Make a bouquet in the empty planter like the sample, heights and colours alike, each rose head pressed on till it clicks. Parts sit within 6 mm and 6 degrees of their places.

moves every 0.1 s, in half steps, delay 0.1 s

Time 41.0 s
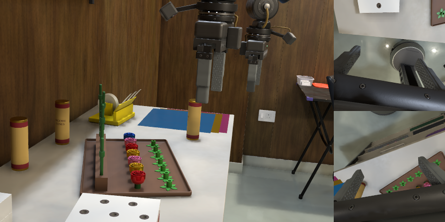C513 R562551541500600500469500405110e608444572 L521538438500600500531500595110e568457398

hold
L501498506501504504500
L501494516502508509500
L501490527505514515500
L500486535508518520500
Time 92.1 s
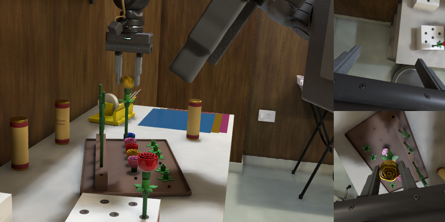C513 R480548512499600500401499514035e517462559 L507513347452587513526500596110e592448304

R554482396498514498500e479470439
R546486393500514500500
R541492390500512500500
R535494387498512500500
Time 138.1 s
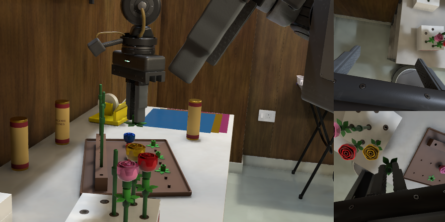C513 R487554452500600500436500577013e500464508 L506513347452587513526500596110e592448304

R477456414500514502497e525476411
R480472431500512500497e526478424
R487492451500508500497e519490444
R493512474500504500497
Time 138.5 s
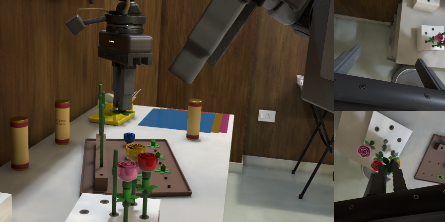C513 R481544433501600500445500584013e505458487 L507513347452587513526500596110e592448304

R497526493498500502497
R498522502498500502497
R499510504500500500497
R500500502500500500497
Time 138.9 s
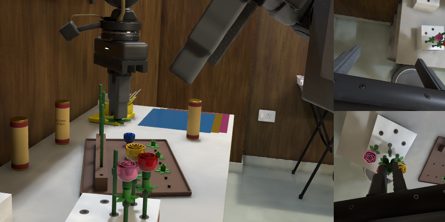C513 R481548431500600500446500584013e505461486 L506513347452587513527500596110e592448304

R502498500500500500497
R500498498500500500497
R500500500500500500497
R500512502500500500497
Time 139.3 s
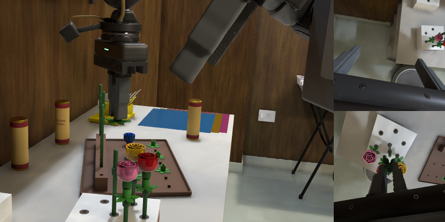C513 R481548431500600500446500584013e505461486 L507513347452587513527500596110e592448304

R500532502500500500497
R500546502500500500497
R500548500500500500497
R498540500500500500497
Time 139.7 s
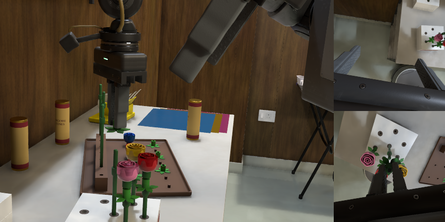C513 R481554431500600500446500584013e502465486 L507513347452587513527500596110e592448304

R500530500500500500497
R500520502500500500497
R502514502500500500497
R500512500500500500497
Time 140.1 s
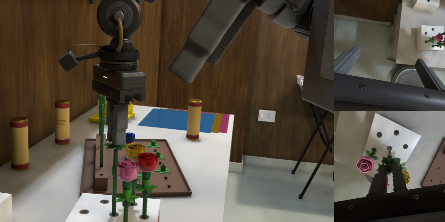C513 R480560431500600500446500584013e501469485 L506513347452587513527500596110e592448304

R500510500500500500497
R500512500500500500497
R500516500500500502497
R500524500500500502497
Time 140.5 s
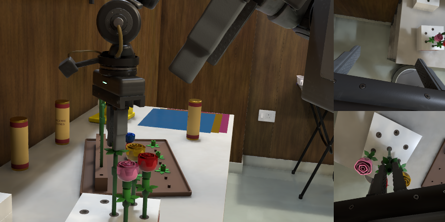C513 R480563431500600500446500584013e501471485 L506513347452587513527500596110e592448304

R500528500500500500497
R500526500500500500497
R500520500500500500497
R502514500500500500497
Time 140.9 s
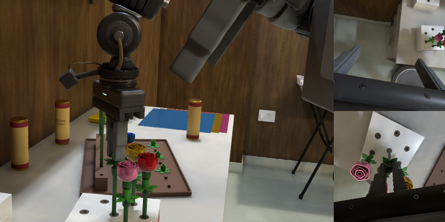C513 R480567431500600500446500584013e500473484 L506513347452587513527500596110e592448304

R502510500500500500497
R502506500500500500511
hold
hold
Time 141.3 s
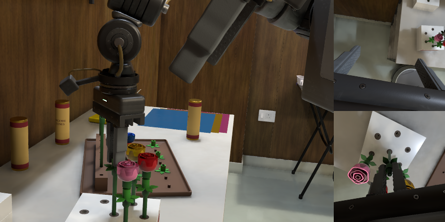C513 R481569431500600500446500584014e500475484 L507513347452587513527500596110e592448304

hold
hold
hold
hold
R500474500
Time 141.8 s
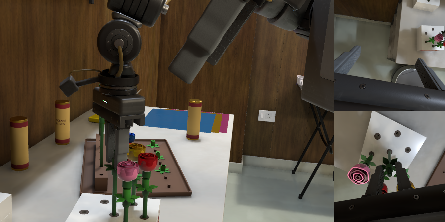C513 R481570431500600500446500584024e500475484 L506513347452587513527500596110e592448304

R500450502
R499442506500502500500
R499454518500504500500
R497472548500510500500
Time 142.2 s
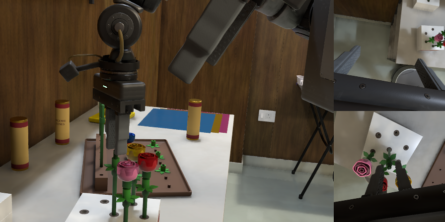C513 R480561431500600500447500584024e501469487 L507513347452587513527500596110e592448304

R495488582500514500526e491480580
R494502609500520500500
R494508619500522498500
R495512623500522498500
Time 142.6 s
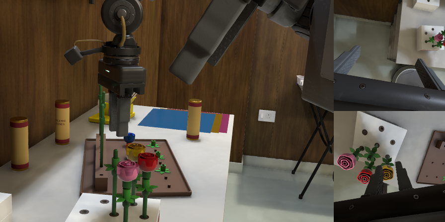C513 R480559448499600500456500590040e499466505 L506513347452587513527500596110e592448304

R494514621500522500500
R494516619500522500500
R494518619500522500500e513510604
R494520619500522500500e520508601
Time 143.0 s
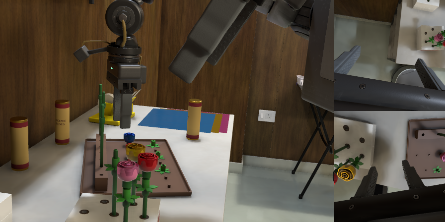C513 R479562472500600500470500596050e500469528 L506513347452587513527500596110e592448304

R494520619500522500500
R494520619500522500500
R494522619502522498500
R494524619502522500500
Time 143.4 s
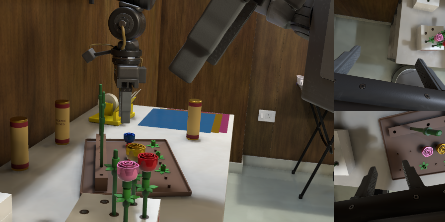C513 R478566497500600499486500599050e506472548 L506513347452587513527500596110e592448304

R494524617500522500500e539520583
R494526619500522500500e542520579
R494526617500522500500e541528573
R495528615502522500500e543540573
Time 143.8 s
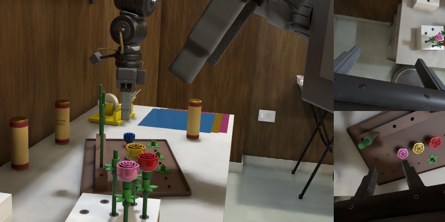C513 R477571521500600500501500600050e515477564 L506513347452587513527500596110e592448304

R494530617502522500500e544542567
R492530617500522500500
R494532617500522500500
R495534615502522500500
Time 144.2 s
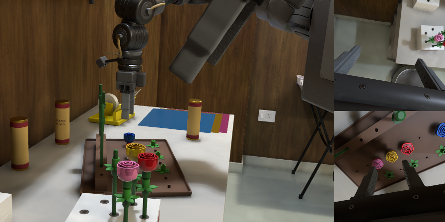C513 R476577544500600499517501599050e524485577 L506513347452587513527500596110e592448304

R495536613502522500500e532540536
R494542611502522500500e527536529
R494546607500520500500e520538522
R494550588500518500500e512538514
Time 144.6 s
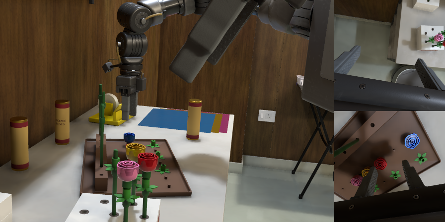C513 R475585567500600500532500595050e529492582 L507513347452587513527500596110e592448304

R496550566502516502500
R498546534502510502500
R500538512
R500524500
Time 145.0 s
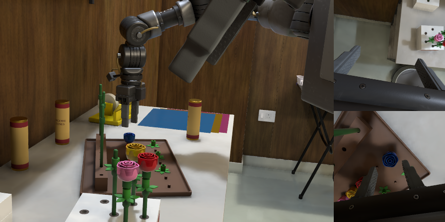C513 R475595579500600500540500592050e529498583 L506513347452587513527500596110e592448304

hold
hold
hold
hold
R500512498500494500500
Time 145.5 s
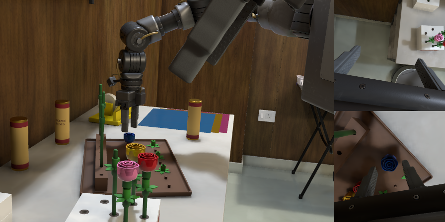C513 R475597579500600500540500592050e529499583 L506513347452587513527500596110e592448304

R500524498500490500500e494518499
R500534498500490500500e495522495
R502536498500494500500e495520495
R502530500e491516496
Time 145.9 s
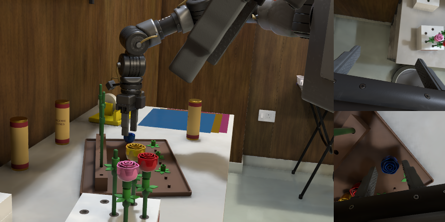C513 R475602579500600500535500594050e528502582 L506513347452587513527500596110e592448304

R500520500
R500510500
hold
hold
